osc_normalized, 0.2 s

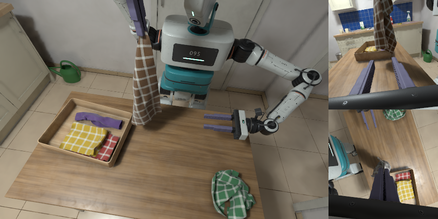R 373 -190 547, 10 22 -97, 89 -45 -1, 2. L 396 95 172, -3 -99 -14, -100 3 0, 45. Base. Camera 829 -77 800, -59 -3 -80, -14 99 6

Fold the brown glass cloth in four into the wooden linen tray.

[0.000, 0.000, 0.000, 0.000, 0.000, 0.000, 1.00, 0.000, 0.000, 0.000, 0.000, 0.000, 0.000, 0.30, 0.000, 0.000, 0.000]
